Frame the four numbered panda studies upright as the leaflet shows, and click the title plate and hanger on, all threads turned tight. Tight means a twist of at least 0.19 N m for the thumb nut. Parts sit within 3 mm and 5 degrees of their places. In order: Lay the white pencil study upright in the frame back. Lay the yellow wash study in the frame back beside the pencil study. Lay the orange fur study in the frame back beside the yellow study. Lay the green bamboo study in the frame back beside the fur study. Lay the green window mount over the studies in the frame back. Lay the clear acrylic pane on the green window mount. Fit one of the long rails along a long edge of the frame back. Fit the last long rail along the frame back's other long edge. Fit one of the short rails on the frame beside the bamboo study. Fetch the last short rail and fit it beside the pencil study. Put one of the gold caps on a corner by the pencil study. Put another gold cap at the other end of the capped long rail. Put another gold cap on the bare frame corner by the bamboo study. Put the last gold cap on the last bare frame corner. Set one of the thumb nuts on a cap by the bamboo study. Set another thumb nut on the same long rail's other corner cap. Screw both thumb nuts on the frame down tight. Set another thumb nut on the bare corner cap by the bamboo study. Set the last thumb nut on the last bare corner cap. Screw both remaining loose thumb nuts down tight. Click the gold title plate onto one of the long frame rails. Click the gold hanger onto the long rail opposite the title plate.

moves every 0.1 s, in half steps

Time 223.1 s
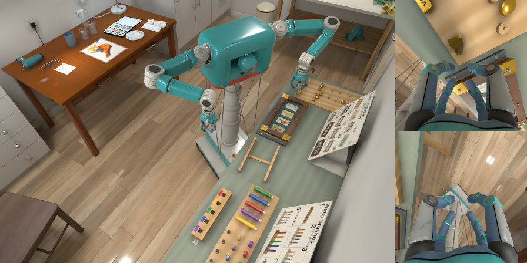C550 R504771483500600500443500582035t500476623i525500623m500525623r475500623e438705511 L650791580500600500594500466036t500525622i524500622m500476623r476500622e693717638

L596498541500464500500t500497500i495500499m500505499r505500499
L598498541500464500500t500502502i504500502m500496502r496500502
L598498541500464498500t500502501
L596498539500464498500
L594498539500464500500
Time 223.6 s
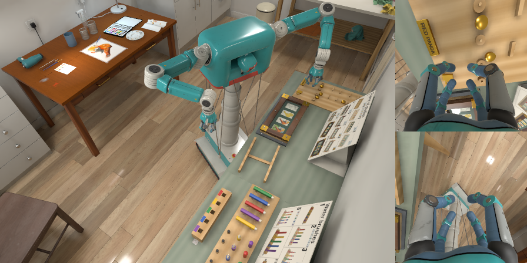C550 R504771483500600500443500582035t500476623i525500623m500525623r475500623e438705511 L679791592500600500600500504035t500525623i524500623m500477623r476500623e687705657

L592498539500466500500
L584498535500468498500m500499500
L556500525500478498500
L532500514500488500500
L512500506
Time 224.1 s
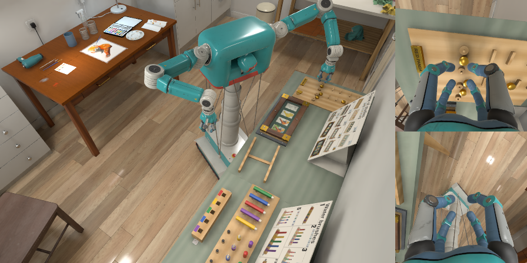C550 R504771483500600500443500582035t500476623i525500623m500525623r475500623e438705511 L698792600500600500596500528036t500525623i524500623m500475623r476500623e685701662

L502502502
hold
hold
hold
L500508500
